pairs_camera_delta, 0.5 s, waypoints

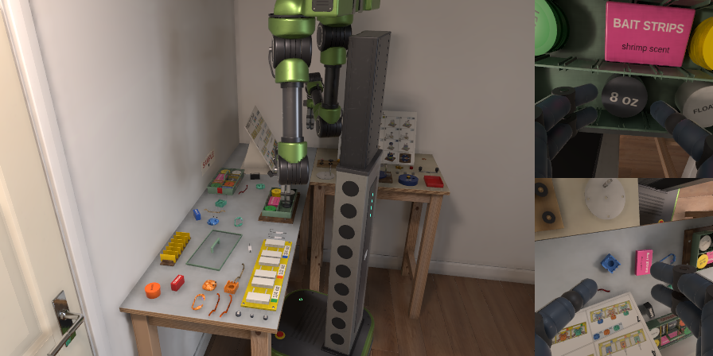R 225 -269 2091, -6 99 9, -18 8 -98, 48, tips 0 -33 145, 12 32 146, -12 32 147. L 89 86 1801, 2 91 42, 19 -42 89, 48, tips 0 33 145, 12 -32 147, -12 -32 146. Base. Camera 893, -1 -91 -42

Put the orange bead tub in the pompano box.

R: position x=+0 y=+0 z=+0 grip=+1 thumb thumb_x=+0 thumb_y=+0 thumb_z=+0 index index_x=+0 index_y=+0 index_z=+0 middle middle_x=+0 middle_y=+0 middle_z=+0 | L: position x=-53 y=+2 z=-72 rotation rx=-0.1 ry=-6.6 rz=-3.2 grip=+1 thumb thumb_x=+0 thumb_y=+0 thumb_z=+0 middle middle_x=+0 middle_y=+0 middle_z=+0 | base forward=+0 left=+0 turn_left=+0.0
